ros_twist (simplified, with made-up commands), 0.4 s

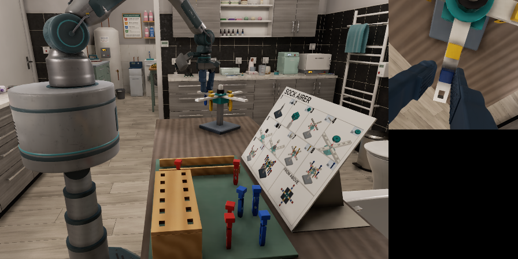R 642 119 186, 1 1 -100, -97 -24 -1, 26. Base. Camera -20 -1060 413, 43 85 -31, 89 -46 -1

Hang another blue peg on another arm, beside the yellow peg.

twist: {linear: {x: -0.024, y: -0.058, z: 0.089}, angular: {x: 0.00, y: 0.00, z: -0.16}}
gripper: {position: 0.026}
cmd_vel: {linear: {x: 0.000, y: 0.000}, angular: {z: 0.000}}
